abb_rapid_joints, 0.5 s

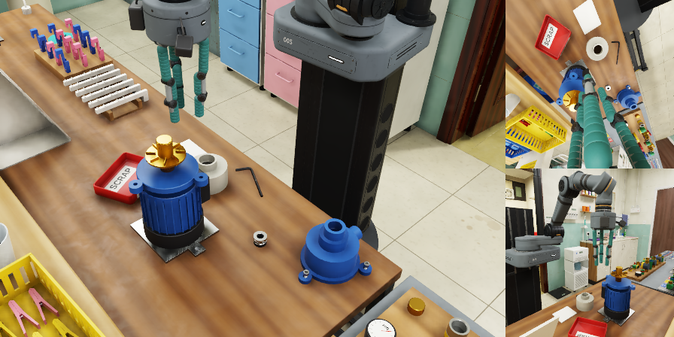R joints -59 70 31 76 -25 86 48, 545 52 227, 1 -1 -100, -99 -10 0, 35. Torso joints 752. Base. Camera 1048 639 732, -58 -50 -64, -66 75 1
MoveAbsJ [-58.9,70.2,30.8,76.2,-25.4,86.2,47.9], vmax, fine, tool0;
g_MoveTo 34.5;
Set_torso [751.8];
Set_base [0.0,0.0,0.0];

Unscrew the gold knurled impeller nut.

MoveAbsJ [-57.6,66.3,37.7,58.5,-31.1,100.1,107.6], vmax, fine, tool0;
g_MoveTo 35.1;
Set_base [0.0,-0.1,0.0];
